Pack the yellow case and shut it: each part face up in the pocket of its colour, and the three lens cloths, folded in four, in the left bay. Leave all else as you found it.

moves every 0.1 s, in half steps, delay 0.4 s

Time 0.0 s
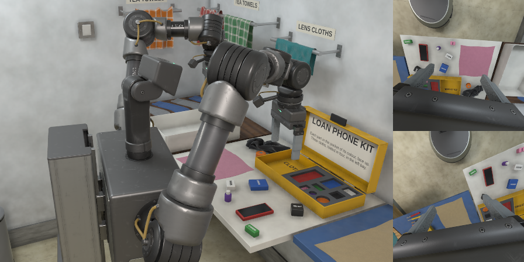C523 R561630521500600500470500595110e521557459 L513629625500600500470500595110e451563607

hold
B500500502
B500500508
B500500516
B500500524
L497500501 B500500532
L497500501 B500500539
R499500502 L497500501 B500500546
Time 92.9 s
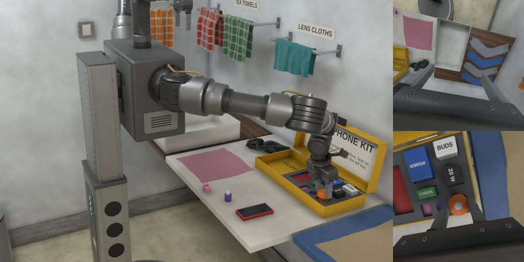C523 R613701580521597511545500411044e574605524 L480586753500600500456500590110e422521726

hold
hold
R499500502
R499502502
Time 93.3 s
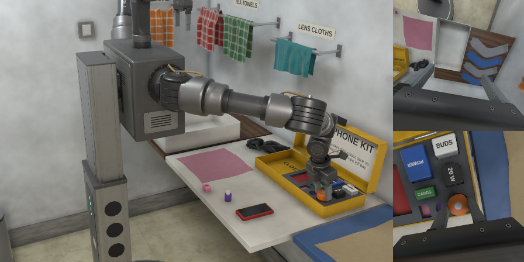C523 R613703580522597511545500411044e574605524 L480586754500600500456500590110e422521726

R500506500
R500508500
R500508500
R500508500
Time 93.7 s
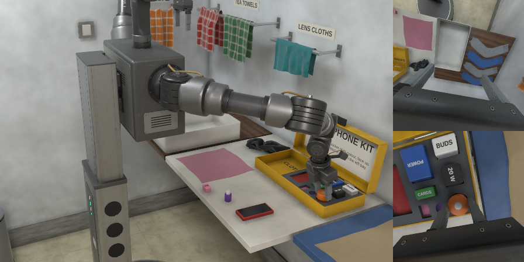C523 R613703580521597511545500411044e574605524 L480586754500600500456500590110e422521726

R500506500
R500504500
hold
hold
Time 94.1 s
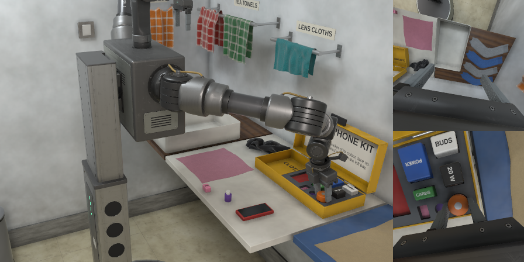C523 R613704580521597511545500411044e574606525 L480586754500600500456500590110e422521726

hold
R500500500500500500511
hold
hold
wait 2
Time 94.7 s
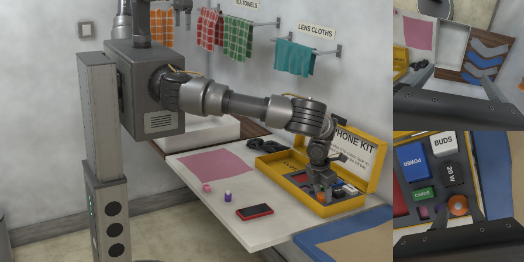C523 R613705580521597511545500411044e574607525 L480586754500600500456500590110e422521726

hold
R500482500
R496464500
R476454505
R458458509
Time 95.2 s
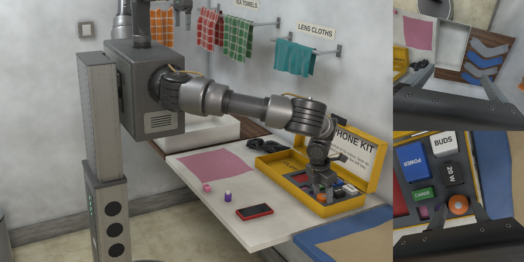C523 R613705580521597511545500411055e574607525 L480586754500600500456500590110e422521726

R454470508
R462486506
R477498503
R492500502
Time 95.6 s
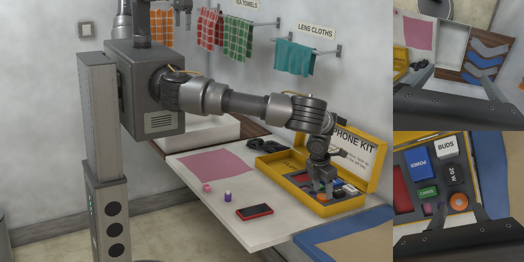C523 R611700580521597511545500411055e574604523 L480586754500600500456500590110e422521726

hold
hold
hold
R480500503499500502493
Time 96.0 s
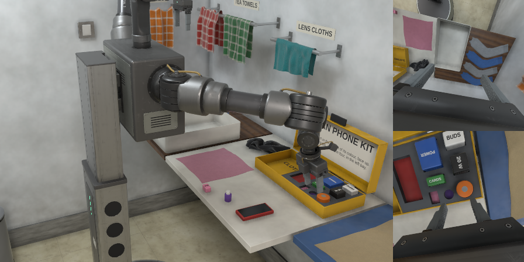C523 R604696582522597511545500411055e573602521 L480586754500600500456500590110e422521726

R457500508500500504500
R431500512499500506500e503494504
R415502512496500507500
R407502514495500509500
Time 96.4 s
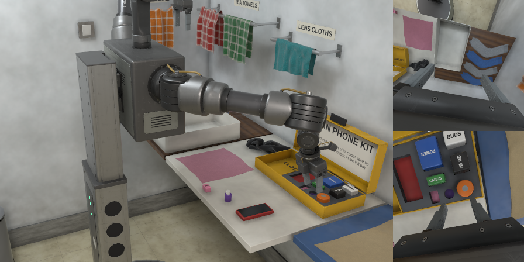C523 R603696582521597511545500411055e573602521 L480586754500600500456500590110e422521726

R404502515494500510500
R406500516494500510500
R406502516495500509500
R407502514495500509500
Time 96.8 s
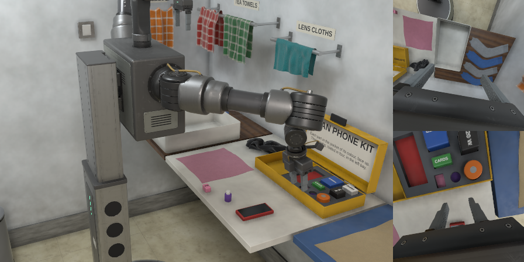C523 R589696584517598509545500411048e573601522 L480586753500600500456500590110e422520727

R404502515496500511500e514502553
R406500516496500511500e515500559
R408500517495500509500e516500573
R406502516495500509500e515494587
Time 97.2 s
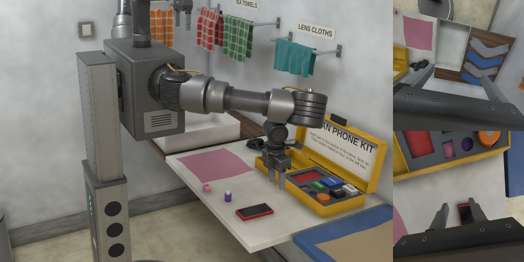C523 R570696587511599506545500411048e576602529 L480586754500600500456500590110e422521727

R406506516495500509500e512498596
R410516513495500509500e504514599
R414526514
R434528511
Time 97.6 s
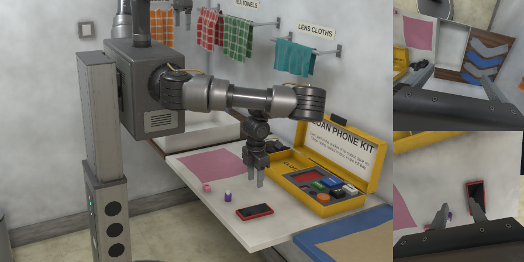C523 R550696590505600503545500411048e579603541 L480586754500600500456500590110e422520727

R457526508501500503500
R480516503
hold
hold
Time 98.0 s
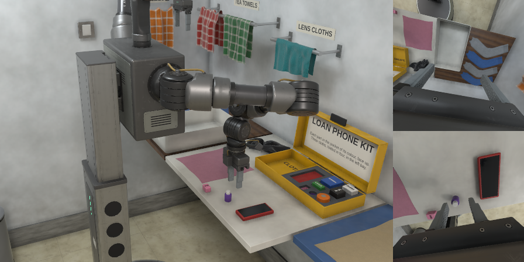C523 R532700593501600500545500411048e580606561 L480586754500600500456500590110e422521727

hold
hold
R502514501
R502528501
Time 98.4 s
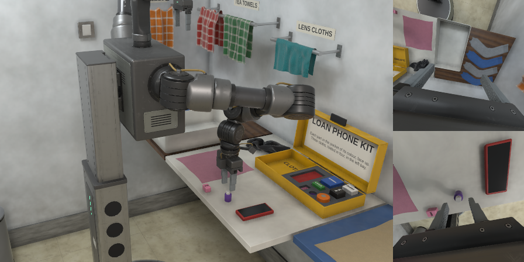C523 R529703594500600501545501411048e579611568 L480586754500600500456500590110e422520727

R501544498
R501550498
R498546499
R499532502
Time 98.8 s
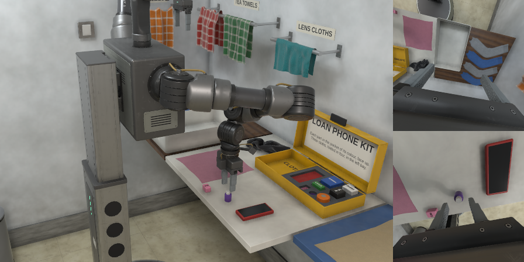C523 R529704594500600500545501411048e579612567 L480586754500600500456500590110e422520727

R500516500
hold
R500500500
hold
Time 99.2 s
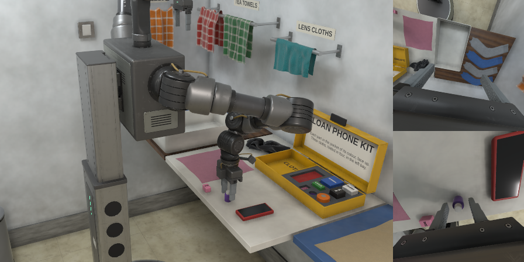C523 R529714594499600500545501411048e577620564 L480586754500600500456500590110e422521727

hold
R500500500500500500496
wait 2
R500500500500500500496
hold
R500500500500500500496
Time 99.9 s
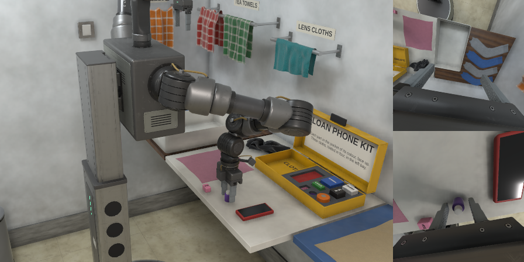C523 R529715594500600500545501411048e577622563 L480586754500600500456500590110e422521727

hold
R500498500500500500496
hold
R500500500500500500496
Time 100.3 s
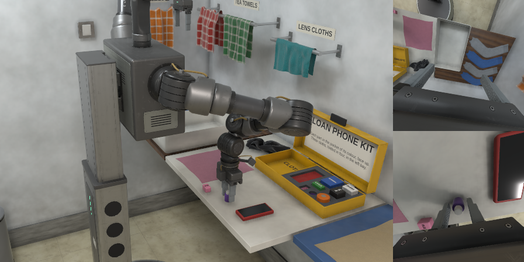C523 R529715594500600500545501411040e577622563 L480586754500600500456500590110e422520727

hold
R498500499500500500496
hold
R500500500500500500496
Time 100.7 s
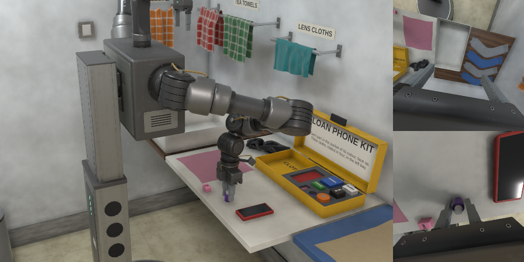C523 R529715594500600500545501411032e577622563 L480586754500600500456500590110e422520727

hold
hold
hold
hold
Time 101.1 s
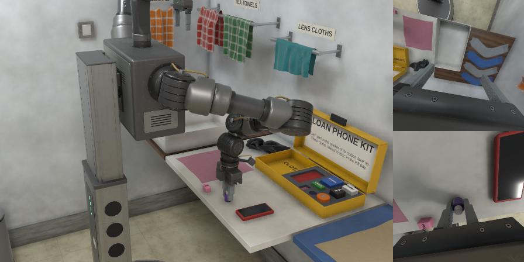C523 R529715594500600500545500411025e577622563 L480586754500600500456500590110e422520727

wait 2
R500482500
R500460500
R500438500
R502428501e510426524
R514428499498504499500
R529440498498510499500
R543460497500520500500
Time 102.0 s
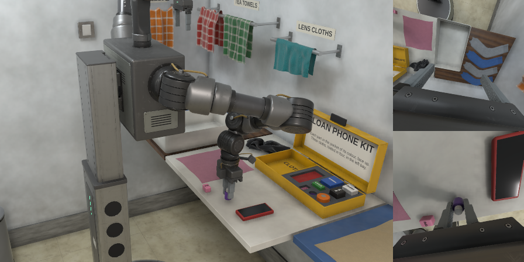C523 R529711594500600501545501411025e578619564 L480586754500600500456500590110e422520727

R556480495500530500500
R565494495500534500500
R571498496500536500500
R571500496500536500500
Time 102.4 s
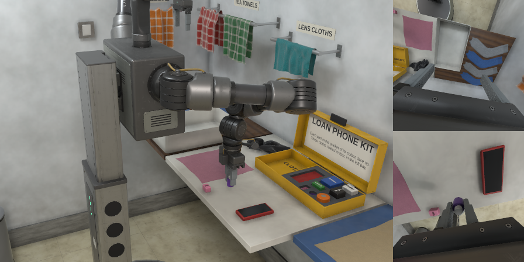C523 R532697594500600500542500409025e579605565 L480587754500600500456500590110e422521727

R571500496500534500500
R571498496500534500500
R574498496501536498500
R574500496501536498500e495488472
